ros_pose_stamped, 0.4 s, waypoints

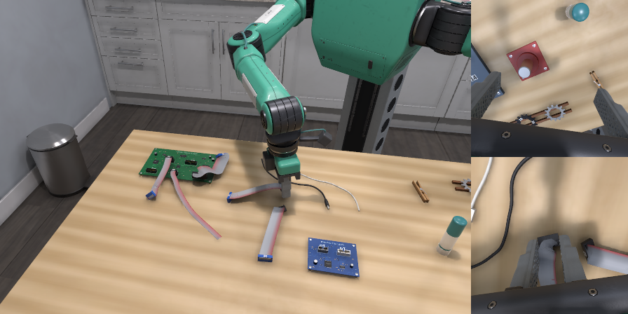R 656 151 31, -9 6 -99, 60 80 -1, 24. L 464 523 188, 0 0 -100, 0 -100 0, 110. Camera 1176 502 603, -56 -56 -61, -70 71 -1
right_pose: {position: {x: 0.6557, y: 0.1510, z: 0.0307}, orientation: {x: -0.316, y: -0.947, z: -0.013, w: 0.051}}
right_gripper: {position: 0.0240}
left_pose: {position: {x: 0.4636, y: 0.5230, z: 0.1880}, orientation: {x: 1.000, y: 0.000, z: -0.001, w: 0.001}}
left_gripper: {position: 0.1100}

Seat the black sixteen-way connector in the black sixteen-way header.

right_pose: {position: {x: 0.6499, y: 0.1481, z: 0.0341}, orientation: {x: -0.311, y: -0.931, z: 0.064, w: -0.178}}
right_gripper: {position: 0.0201}
left_pose: {position: {x: 0.4640, y: 0.5226, z: 0.1879}, orientation: {x: 1.000, y: 0.000, z: -0.002, w: 0.001}}
